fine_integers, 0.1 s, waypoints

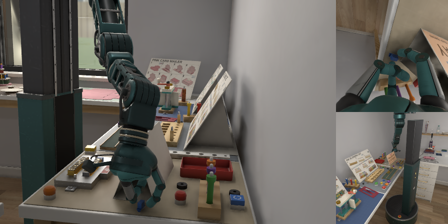R 400 -361 21, 1 29 -96, 2 96 29, 34, tips 0 30 107, 21 12 153, -20 12 153. Base. Camera 681 -989 372, -32 92 -20, 94 34 4
40023,-36052,2091,259,31029,4618,3446,0,2954,10672,2061,1190,15264,-2013,1162,15268,0,0,0

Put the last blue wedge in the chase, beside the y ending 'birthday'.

40007,-36042,2056,76,31085,4533,2084,0,2974,10607,1075,625,15300,-991,605,15294,6,0,5
